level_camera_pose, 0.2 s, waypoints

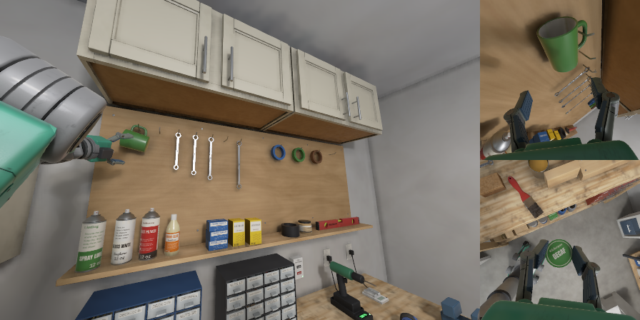R 336 387 289, 7 93 37, 99 0 -17, 41. L -443 -147 603, 18 -22 96, 39 -88 -27, 94. Base. Head 25 -10. Camera 669, 0 -17 99, 100 0 0
R584597322507593537599500483041 L389463401518478596539412473094 B500500500 E500500

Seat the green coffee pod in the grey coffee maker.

R584597322507593537599500483032 L386459401514476596536411472094
